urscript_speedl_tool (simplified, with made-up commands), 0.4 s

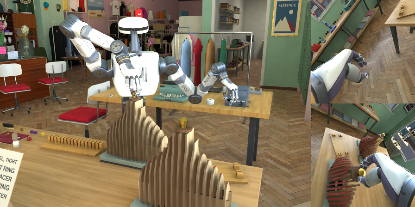R -100 278 1258, 1 100 1, 58 0 -81, 22, tips 14 27 124, 24 63 125, 7 64 125, -10 43 56, -22 41 51. L 451 431 1658, 1 100 0, -65 0 76, 23, tips 15 -28 124, 23 -66 126, 6 -66 125, -10 -40 66, -22 -39 60. Base. Camera 637, 0 26 97, 100 1 0

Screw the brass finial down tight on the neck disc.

right: speedl(in_tool([-0.002, 0.001, -0.001, 0.00, 0.00, 1.90]), a=5)
right: rq_move(236)
right: set_thumb([0.002, -0.011, 0.005])
right: set_index([0.001, 0.004, 0.001])
right: set_middle([-0.001, 0.003, 0.002])
right: set_ring([0.000, 0.000, 0.000])
right: set_little([0.000, 0.000, 0.000])
left: speedl(in_tool([0.000, 0.000, 0.000, 0.00, 0.00, 0.00]), a=5)
left: rq_move(194)
left: set_thumb([0.000, 0.000, 0.000])
left: set_index([0.000, 0.000, 0.000])
left: set_middle([0.000, 0.000, 0.000])
left: set_ring([0.000, 0.000, 0.000])
left: set_little([0.000, 0.000, 0.000])
set_base([0.000, 0.000, 0.000])
